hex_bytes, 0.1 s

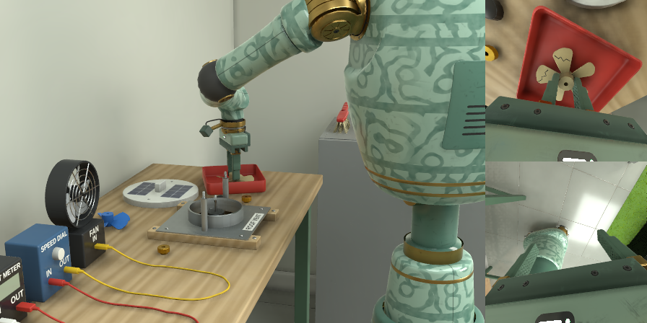R 601 554 1761, 0 100 0, 97 0 25, 110. L -30 509 1719, 1 100 0, -33 0 94, 26. Base. Camera 545, 0 27 96, 100 1 0

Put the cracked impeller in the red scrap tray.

8008008008008008000008097FD823800800800FFF800800800
